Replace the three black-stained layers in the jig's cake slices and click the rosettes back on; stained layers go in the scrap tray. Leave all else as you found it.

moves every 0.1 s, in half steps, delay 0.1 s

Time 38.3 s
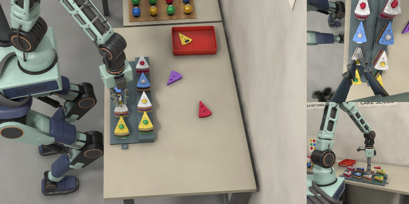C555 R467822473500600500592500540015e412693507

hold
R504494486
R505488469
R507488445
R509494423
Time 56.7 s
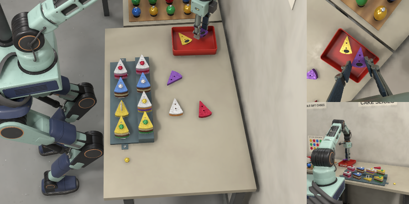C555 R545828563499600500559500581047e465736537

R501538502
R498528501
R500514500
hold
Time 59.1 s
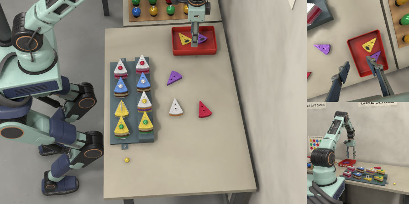C555 R536820547500600500497500600061e457722525

R469500442500434500500e481476447
R469500442498434501500
R469498442498434501500
R469500442498434501500
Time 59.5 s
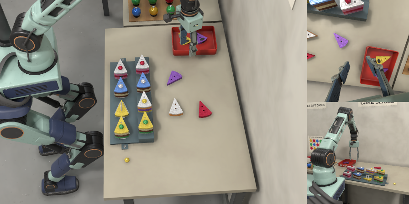C555 R529820534501600500450500587061e452715514

R469504439498434501500
R470510441499434503500
R472520447501438502500
R474530451500442500500
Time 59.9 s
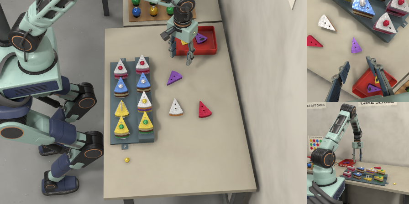C555 R522821521500600500415500553061e447712505

R480534465500460500500
R490534483500480500500
R497522495
R500508500498498501500
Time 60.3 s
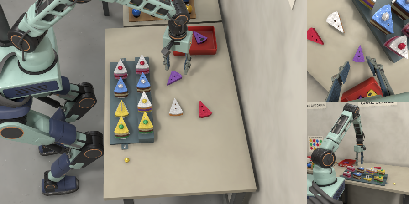C555 R519828515500600500405500530061e446712499

hold
hold
R499510498500502500500
R499522498
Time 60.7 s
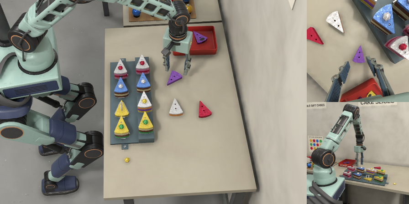C555 R519829515500600500404500529061e446713499

R499530498
R499534498
R499530498
R500524500
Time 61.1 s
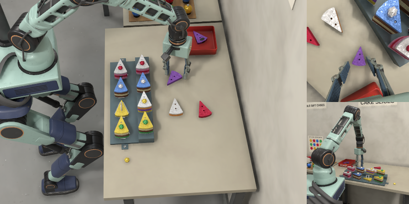C555 R519836515500600500405500530061e449715499

R500512500
R500506500
hold
hold
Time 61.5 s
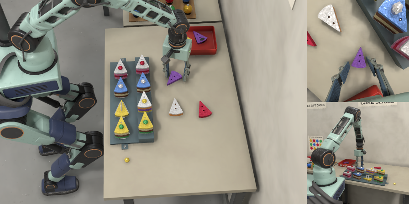C555 R519838515500600500405500530061e450716499

R500500500500500500482
hold
hold
hold
hold
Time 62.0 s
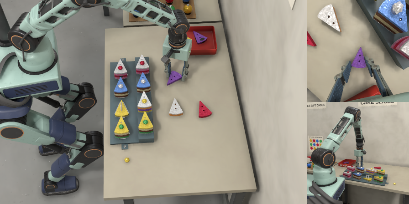C555 R519838515500600500405500530047e450716499

hold
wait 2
R500494500
R500482500
R500454500
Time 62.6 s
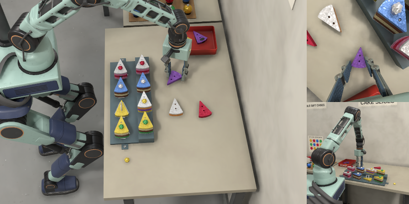C555 R519837515500600500405500530047e450716499

R499428498500504500500
R487414489500518500500
R474416478500534500500
R459436466501552502500
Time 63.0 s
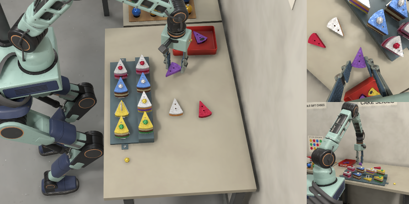C555 R517822513500600500408501539047e443710500

R453464458501564502500
R447486457501570502500
R447494457500570500500
R446498455500570500500
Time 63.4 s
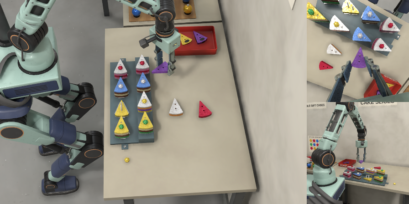C555 R506814505500600500437500577047e431702502

R446498455501570502500
R449500456499572503500
R449500456499570503500
R447500457500570500500
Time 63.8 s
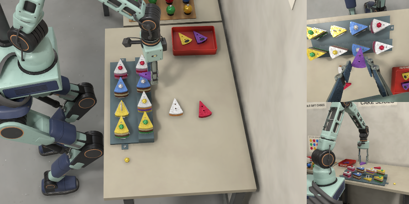C555 R495814495500600500485500599047e422697504

R446500455500570500500
R447500457501570502500
R449500456501570502500
R446502455498570501500
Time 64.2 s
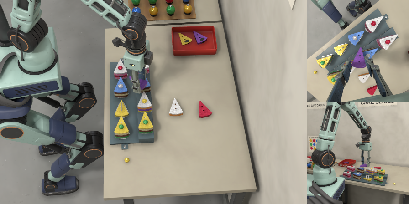C555 R483814486500600501538499592047e415694506

R447504457498570501500
R447508457500570500500
R450514457501566502500
R460526467501554502500
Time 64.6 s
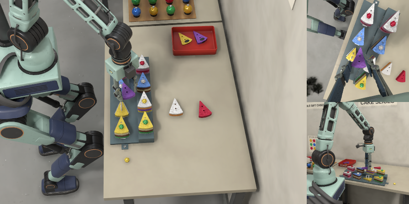C555 R471816476501600500580499560047e409692507

R473536477498538501500
R486534487498520501500
R495522496
R500510500
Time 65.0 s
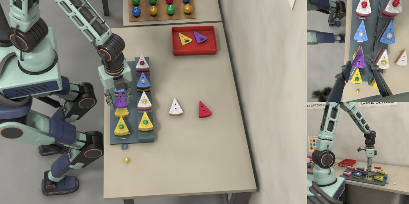C555 R466822472500600500592500539047e410693505

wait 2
R500500500
hold
R500504500
R500506500
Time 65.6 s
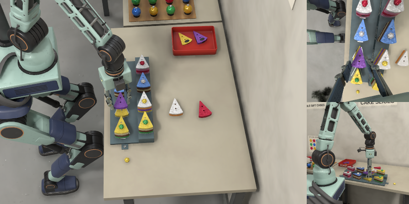C555 R466823472500600500592500540047e411693504

R498510501
R498514501e505502488
R500522500
R500526500
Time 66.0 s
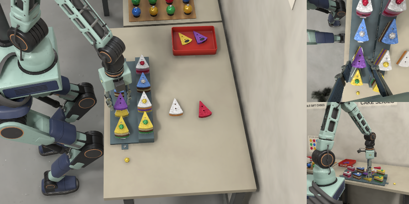C555 R466825472500600500592500540047e412693503

R500530500
R500528500
R500524500
R500518500
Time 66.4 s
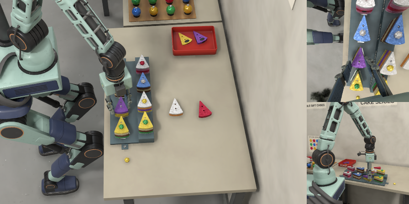C555 R466831472500600500592500540047e416695500

R500510500
R500504500
hold
hold
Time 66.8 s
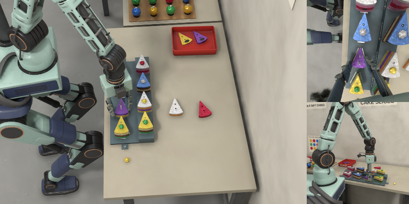C555 R466833472500600500592500540047e418696499

R500502500500500500514
hold
hold
hold
hold
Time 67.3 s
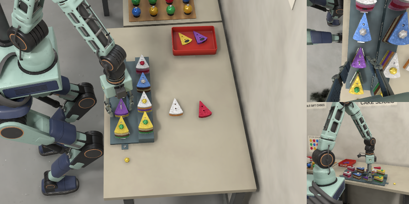C555 R466834472500600500592500540061e418696499

hold
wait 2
R500486500
R500470500
R500458500
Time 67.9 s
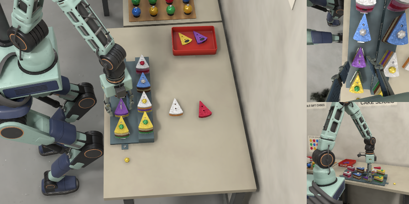C555 R466832472500600500592500540061e417696500

R503452501
R514444501
R529444502
R558454504
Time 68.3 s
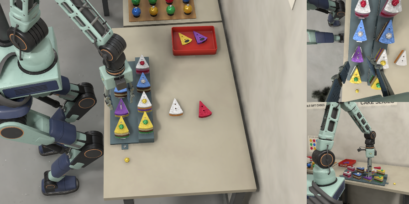C555 R468821472500600500592500540061e411693504

R583468503
R597486504
R598496506
R595500505
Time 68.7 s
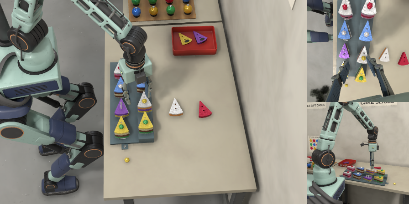C555 R486815473499600500592501540061e418695502

R597504504
R595512505
R591524505
R571542503
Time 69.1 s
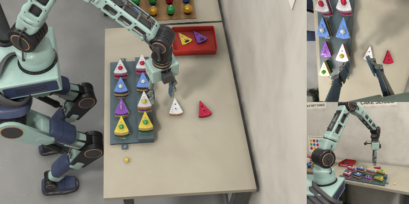C555 R507816474499600500592501540061e433703499

R552556502
R528554500
R509540499e514514488
R500520500501502497500
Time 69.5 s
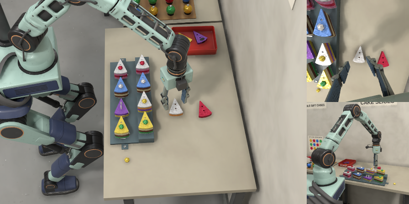C555 R516827474499600500592501540061e445712497

R500506500
R500500500
hold
R499502498
R499510498
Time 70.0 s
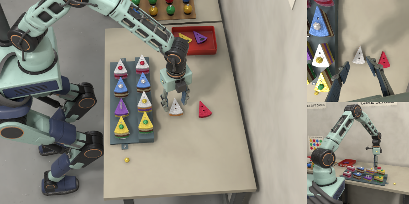C555 R516829474500600500592500539061e445712495

R499522498
R500528500
R500530500
R500528500
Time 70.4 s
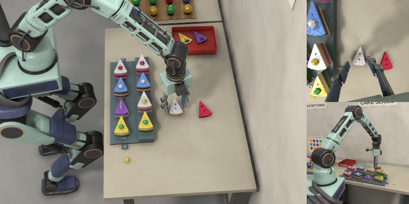C555 R516833474500600500592500539061e447714495

R498524501
R500514500
R500506500
hold
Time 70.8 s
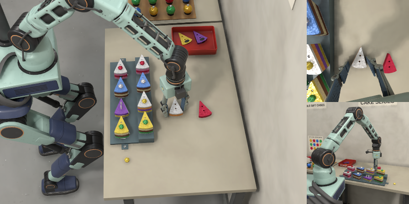C555 R516838474500600500592500539061e448716494

hold
R500500500500500500482
hold
hold
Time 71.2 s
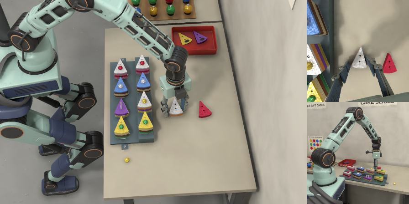C555 R516838474500600500592500539054e449716494

hold
hold
hold
R500492500
R500482500
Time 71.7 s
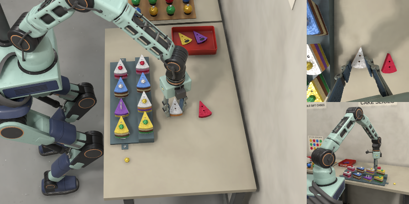C555 R516838474500600500592500539047e449716494

R500458500
R498436501
R487418501
R469416499
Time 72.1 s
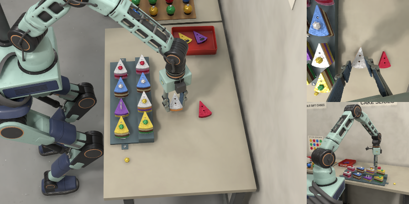C555 R516827474500600500592500539047e445712496

R440432496
R416458495
R402480494
R400494495
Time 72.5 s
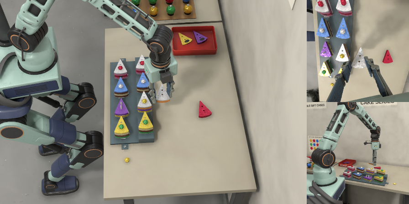C555 R501814473501600500592499539047e432702499

R399500494499498503500
R400500495
R402508494
R407516496
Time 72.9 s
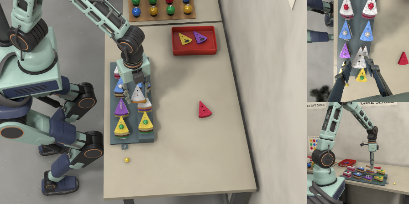C555 R479814473500600500592500540047e416695503

R432528498
R458538499
R480534498
R495522499
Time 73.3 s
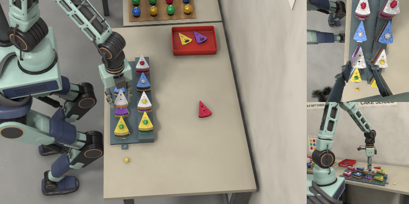C555 R466821472500600500592500540047e409692505

R500510500
hold
hold
hold
R502502499
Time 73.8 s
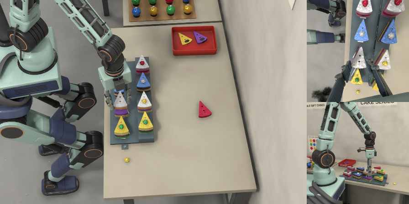C555 R466823472500600500592500540047e411693504

R502506499
R502510499
R500514500
R500522500
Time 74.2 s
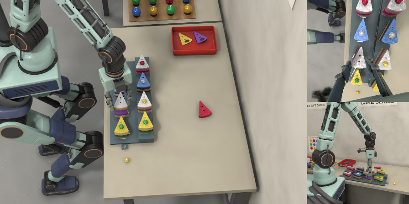C555 R466825472500600500592500540047e412693503

R500526500
R500526500
R500520500
R500510500
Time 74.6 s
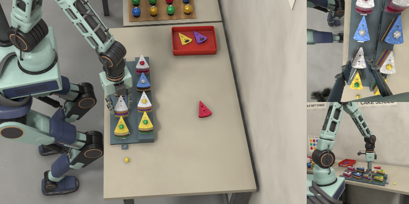C555 R466830472499600500592501540047e415695502

hold
hold
R500502500500498500514
hold
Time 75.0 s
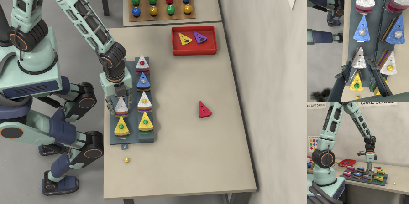C555 R466831472500600500592500540047e416695501

R500502500500500500500
hold
hold
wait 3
R500490500
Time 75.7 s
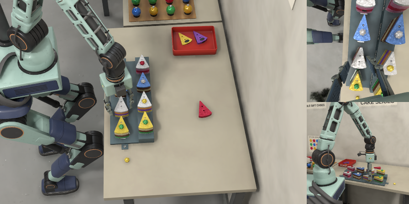C555 R466831472500600500591500540061e416695501

R500480500
R500472500
R501468497500500500493
R504464475
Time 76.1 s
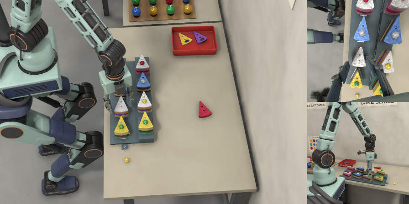C555 R466827472500600500591500540061e414694502

R508466449500500500480
R513478423
R516490408500500500489e523516456
R518496399
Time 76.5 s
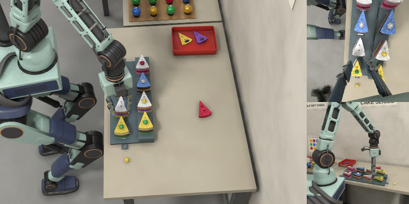C555 R468820462500600500591500540041e413694501

R515500399
R516504400
R516510400
R515524410
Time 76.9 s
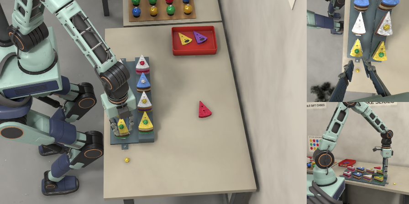C555 R471820441500600501591500541032e419699489

R512536426
R507540457
R503536482
R501520495
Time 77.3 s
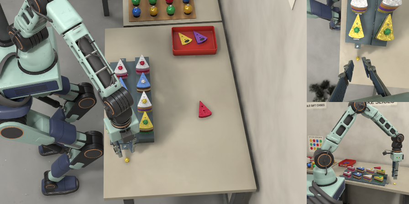C555 R474827425500600501591500540032e426707478

hold
R500500500
hold
hold
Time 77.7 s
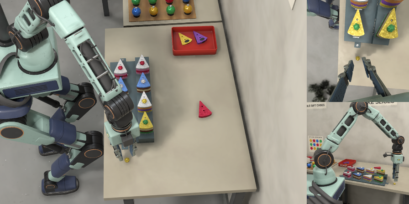C555 R474829424500600500591500540032e427708477

hold
R500510500
R500522500
R500528500500502500500
